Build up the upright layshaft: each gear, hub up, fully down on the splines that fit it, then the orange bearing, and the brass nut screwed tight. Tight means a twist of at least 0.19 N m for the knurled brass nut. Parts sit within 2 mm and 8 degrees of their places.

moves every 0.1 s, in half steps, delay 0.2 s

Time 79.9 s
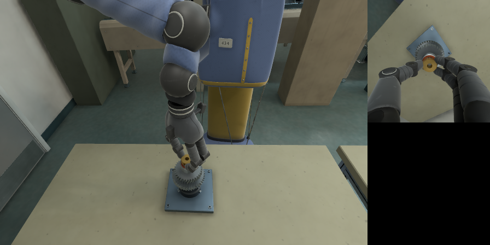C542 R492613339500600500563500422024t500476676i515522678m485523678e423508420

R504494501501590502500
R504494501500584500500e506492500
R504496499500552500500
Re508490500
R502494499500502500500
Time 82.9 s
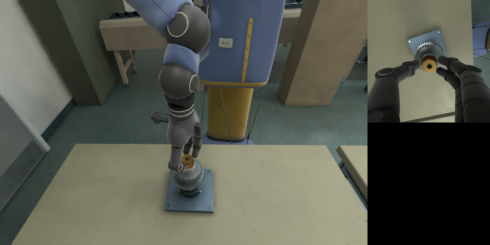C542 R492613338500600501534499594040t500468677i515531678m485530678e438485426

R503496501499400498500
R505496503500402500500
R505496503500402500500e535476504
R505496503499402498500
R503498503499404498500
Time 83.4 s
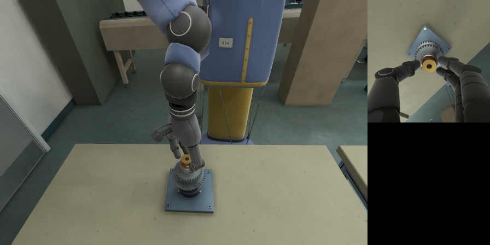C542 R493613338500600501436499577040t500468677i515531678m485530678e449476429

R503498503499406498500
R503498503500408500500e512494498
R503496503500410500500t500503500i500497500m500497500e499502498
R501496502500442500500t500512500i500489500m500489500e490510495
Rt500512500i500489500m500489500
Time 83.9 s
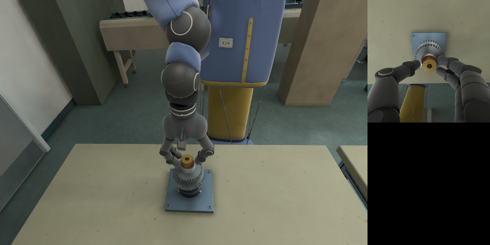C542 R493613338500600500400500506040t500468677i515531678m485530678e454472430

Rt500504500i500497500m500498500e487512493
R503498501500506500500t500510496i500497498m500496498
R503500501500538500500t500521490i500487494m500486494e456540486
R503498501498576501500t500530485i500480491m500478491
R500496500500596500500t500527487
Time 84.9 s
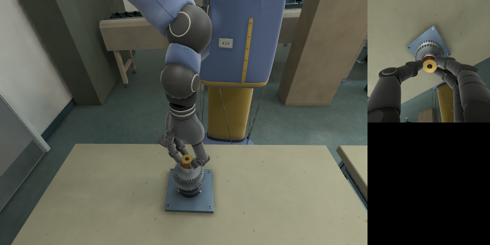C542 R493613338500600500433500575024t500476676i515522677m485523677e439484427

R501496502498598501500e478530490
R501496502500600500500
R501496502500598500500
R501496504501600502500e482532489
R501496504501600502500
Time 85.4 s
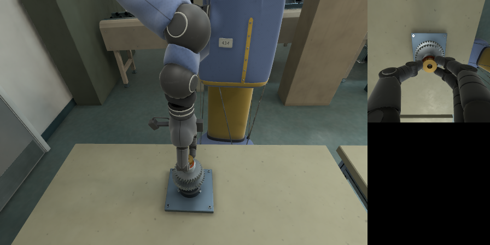C542 R492614338500600500522500597024t500476676i515523677m485523678e433492425

R503496503501596502500e486528490
R503496503498596501500
R503496503499596503500e487528492
R503496503501592502500
R504496501500594500500e491524490
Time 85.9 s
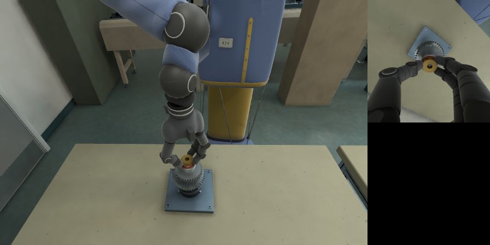C542 R492614338500600500592500540024t500476676i515523677m485523678e427500423

R503496501500594500500
R504496501501594502500
R504496501501596502500e495524491
R504496501501596502500
R504496501501594502500
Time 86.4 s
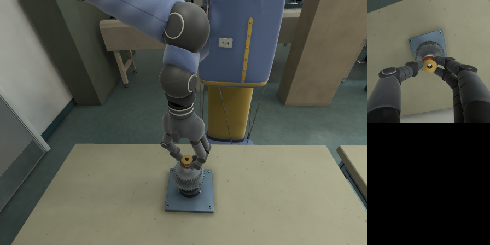C542 R492614339500600500588500453024t500476676i515522677m485523678e424506421

R504496501498594501500e490520495
R504496501498594501500
R502496499501590502500
R504494499501586502500e502510493
R502496499500562500500e503494501
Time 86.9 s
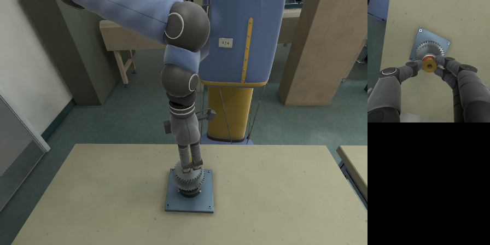C542 R492614339500600500518500402024t500476676i515522677m485523678e421512420

R502496499500526500500
hold
hold
Rt500520492i500486495m500485494e503496501
R501496502500498500500t500505499i500497499m500496499e505488503
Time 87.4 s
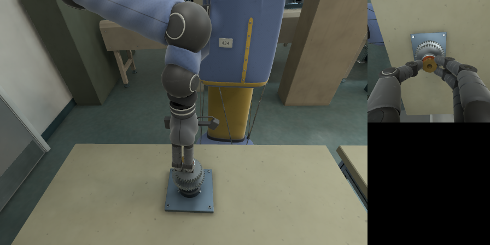C542 R493614339500600500481500402024t500476676i515522677m485523678e422512419

Rt500499500i500501500m500501500e504492501
R503498501500492500500t500498500i500502500m500502500
R501498502500458500500t500497499i500503500m500503500
R501498502500422500500t500496499i500505500m500505500e507486502
R503498501500408500500t500496500i500506500m500505500
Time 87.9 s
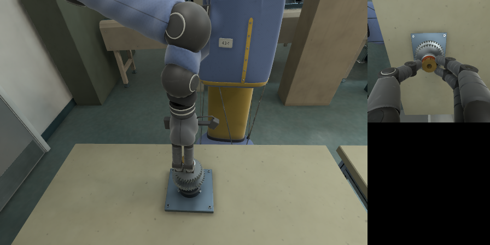C542 R493614339500600500488500401030t500472677i515525678m485525678e423510420

R503496501500404500500i500504500e511480503
R501496502500406500500
R501496502500406500500e510482505
R501498502500406500500
R502496499500406500500e514480504
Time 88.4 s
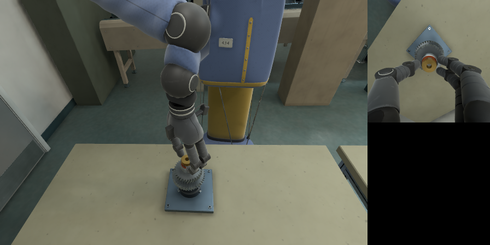C542 R492614339500600500569500428040t500468676i515530678m485530678e425504421

R502498499500406500500
R503496501500404500500e516478503
R501498502500406500500
R502496499500406500500e516478503
R504496499500402500500
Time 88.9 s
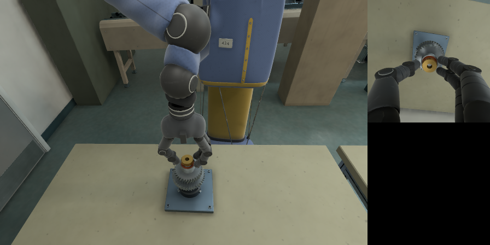C542 R492614338500600500600500510040t500468676i515530678m485531678e429498423

R504496501500404500500e520476504
R503498501499402498500
R503496501499400498500e523474506
R503496501500402500500
R504496501500404500500
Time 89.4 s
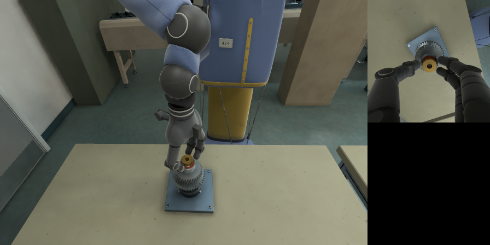C542 R492614338500600500551500586040t500468676i515530678m485531678e434491425

R504498501500402500500e524476503
R504496501499402498500
R505496503499402498500e529474506
R503498503500400500500
R503496503498400501500
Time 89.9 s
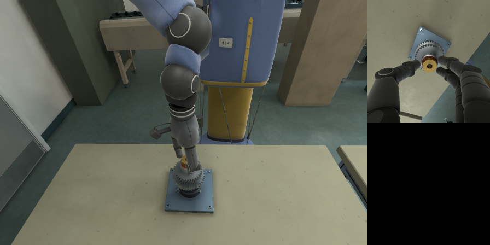C542 R493614338500600501460500592040t500468676i515530678m485531678e441482427

R503496503499400498500e531474507
R504498505499400498500
R503496503500402500500
R503496501500414500500t500505500i500496500m500495500e516492499
R503496501499450498500t500512500i500489500m500489500e492508496
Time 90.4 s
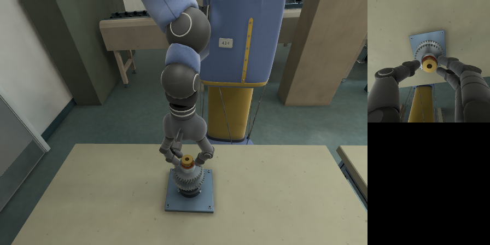C542 R493614338500600500401500511040t500468676i515530678m485531678e453472430

Rt500512500i500489500m500489500e483516493
R501498502500500500500t500501500i500501500m500501500
R503498501500510500500t500511495i500495497m500493497
R503498501501550502500t500523489i500486494m500485493
R502498499501588502500t500529486i500480492m500478491
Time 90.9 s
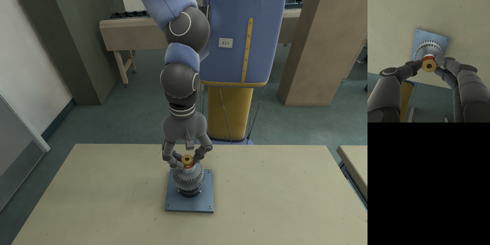C542 R493614338500600500401500490029t500474677i515524678m485525678e452473430

R500498500499600503500
R500496500498598501500t500528487i500479493m500477492
R501496502500598500500e469532489
R501496502501600502500
R501496502501598502500
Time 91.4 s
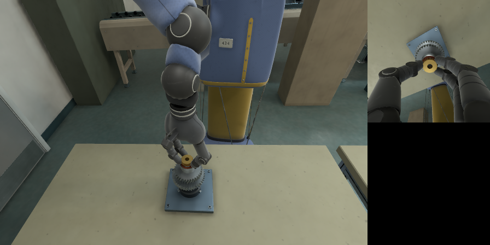C542 R493614338500600500425500566024t500476676i515523677m485523677e443480428

R501496502500598500500
R501496502500600500500e476532489
R501496504501600502500
R501496504499598503500
R501496504499598503500e478532490
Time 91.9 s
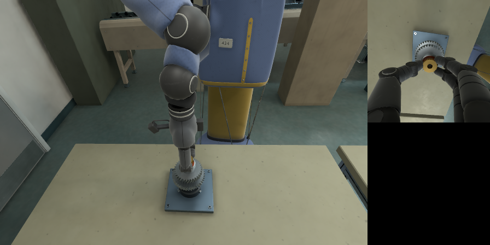C542 R492614338500600500519500598024t500476676i515523677m485523677e435490425

R501496504500598500500
R503496503500596500500e482530491
R503496503501594502500
R503496503501592502500
R503496503501594502500e485528492
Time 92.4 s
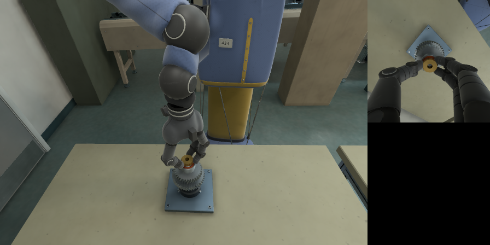C542 R492614338500600500586500551024t500476676i515523677m485523677e429496424

R503496503499594503500
R503496503499594503500e489524491
R505496503500594500500
R505496503501594502500e493526490
R505496503501596502500
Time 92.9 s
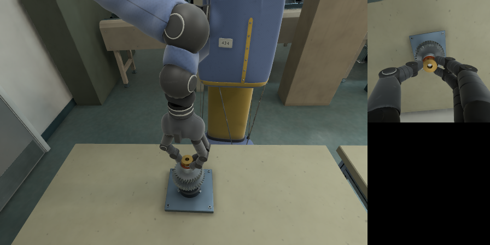C542 R492614339500600500593500464024t500476676i515523677m485523677e425503422

R504496501501594502500e496524489
R504496501501594502500
R504496501501596502500e497520490
R504496501502594499500
R504496501502584499500
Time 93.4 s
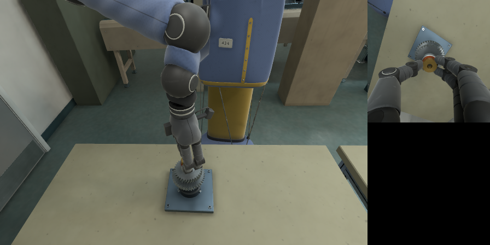C542 R492614339500600499521499402024t500476676i515522677m485523677e422510420

R504496499501546502500e502510493
R502496499501514502500
hold
hold
R503496501t500519492i500487495m500485495e504494499
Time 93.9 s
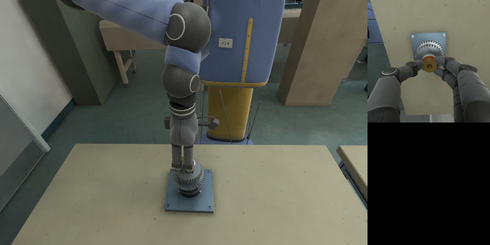C542 R493614339500600499481499402024t500476676i515522677m485523677e421513419

R503496501502498499500t500505498i500497499m500496499e507486502
Rt500499500i500501500m500501500e506490500
R503496501500492500500t500498500i500502500m500503500
R503498501500460500500t500497500i500503500m500504500
R501498502500424500500t500496500i500505500m500505500e507488502
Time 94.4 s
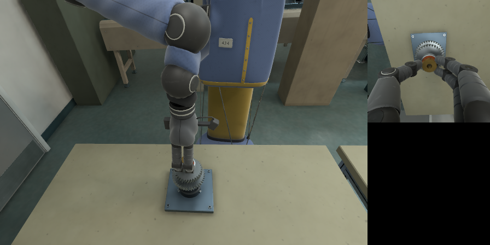C542 R493614339500600500483500401028t500473676i515524677m485524677e422510420

R501496502500406500500t500496500i500505500
R501496502500404500500m500503500e509482503
R501496502500406500500
R501498502500406500500e512480505
R501498502500406500500
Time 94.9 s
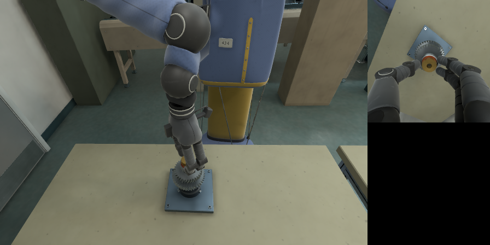C542 R492614339500600500555500416039t500468676i515529677m485530678e424506421

R503496501500406500500
R503498501500408500500e515480502
R502496499500406500500
R502496499500406500500e516478503
R502498499500406500500
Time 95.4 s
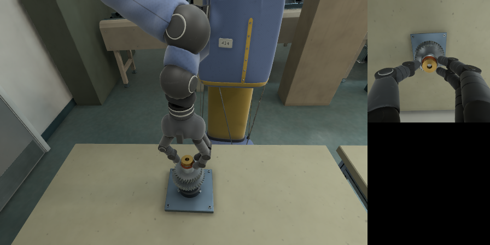C542 R492614339500600500600500492039t500468676i515530677m485530678e427500423

R503496501500402500500e518476505
R503496501500402500500
R504496501500404500500e520476504
R504498501499402498500
R504498501499404498500e522476504
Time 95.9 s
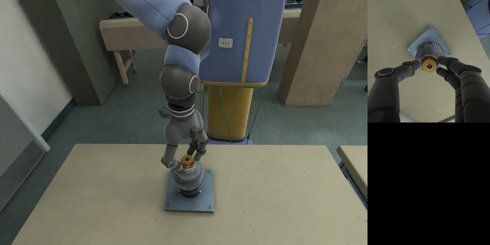C542 R492614338500600500566500575039t500468676i515530677m485530678e433492424

R503496501500402500500
R503496501500402500500
R504496501500402500500e526476504
R504496501499400498500
R503496503499402498500e530474508
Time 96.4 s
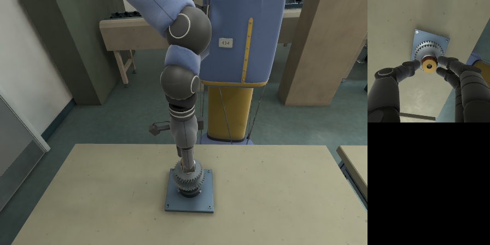C542 R492614338500600501479499598039t500468676i515530677m485530678e439484426

R503498503500402500500
R503496503498400501500
R503496503499400498500
R503498503499404498500e533476504
R503498503500406500500e525484501
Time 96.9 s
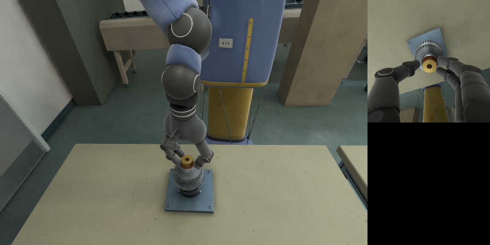C542 R493614338500600500408500539039t500468676i515530677m485530678e449476429

R504496505500406500500e508498498
R501496504499408498500t500502500i500499500m500499500e495504497
R501496502500440500500t500510500i500490500m500490500e490510495
R501498502500480500500t500511500m500489500
R503498501500498500500t500510500i500489500m500489500e487514493
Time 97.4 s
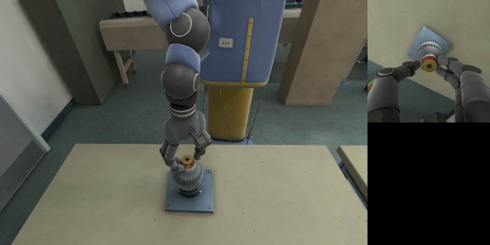C542 R493614339500600500413500451034t500471676i515528678m485528678e453472430

R503498501500504500500t500507497i500496498m500497498e487514492
R503500501500534500500t500519492i500488495m500489495e462538485
R504500501500574500500t500526487i500482492m500483492
R502498499500596500500t500520491i500484494m500485494
R502498499501602502500t500522490i500482493m500482493
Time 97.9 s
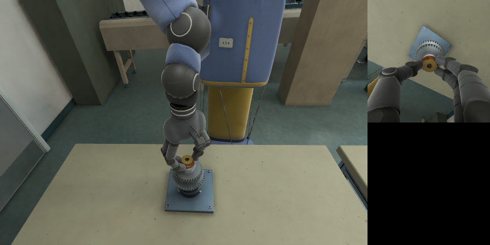C542 R493614339500600500406500467027t500475676i515525678m485525678e448476429

R502496499500602500500t500526488i500480492m500480492
R502496499500602500500t500527488i500479492m500479492
R500496500500598500500
R500496500500598500500m500478492e472534490
R501496502497598499500
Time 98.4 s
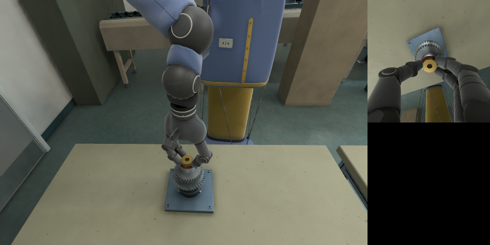C542 R493614338499600500419499558026t500476676i515524678m485525678e439486426

R501496502497600499500
R501496502500600500500e476532491
R501496502500600500500
R501496502498598501500
R501496504496598501500t500524490i500481493m500481493e479530494
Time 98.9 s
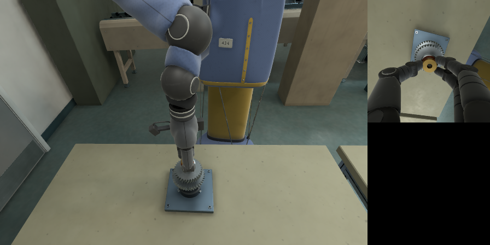C542 R492614338500600501500499600026t500476676i515524678m485525678e432494423

R501496504498596501500t500526488i500479492m500478492
R501496504498594501500i500479491
R501496504499594503500e487526493
R503496503499596503500t500524490i500481493m500480493
R503496503499596503500t500520492i500484494m500483494e491524492
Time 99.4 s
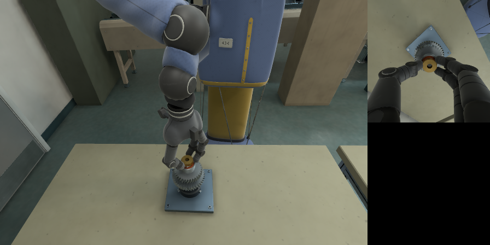C542 R492614338501600501579499561026t500476676i515524678m485525678e426502422

R503496503499596503500t500521491
R503496503499596503500t500520492m500484494
R503496503499596503500t500519492e495520491
R503496503501596504500t500522491i500482493m500481493
R505496503501594504500t500526488i500478491m500478491
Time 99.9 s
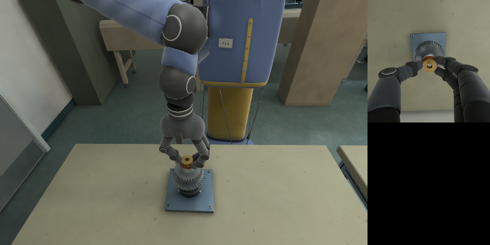C542 R492614339501600500597499474027t500476676i515524678m485525678e422509421

R505496503501590502500e497520490
R505496503501588502500e503504495
R505496503501588502500e512488498
R505496503501586502500
R508496504503570501500e507508489
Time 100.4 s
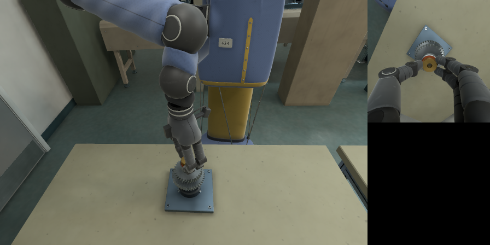C542 R492615339501600499543499410026t500476676i515525678m485524677e421512420

R507496502503538501500
hold
Ri500476491m500481493
hold
R511496501502508499500e511494495
